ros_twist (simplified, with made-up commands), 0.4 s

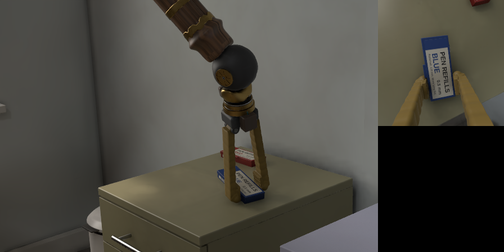R 986 -1 30, 4 32 -95, 84 50 21, 54. Camera 1046 -1407 555, -13 96 -25, 99 12 -5

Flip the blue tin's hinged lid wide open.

twist: {linear: {x: -0.002, y: 0.006, z: -0.008}, angular: {x: -0.55, y: -0.21, z: -0.10}}
gripper: {position: 0.044}
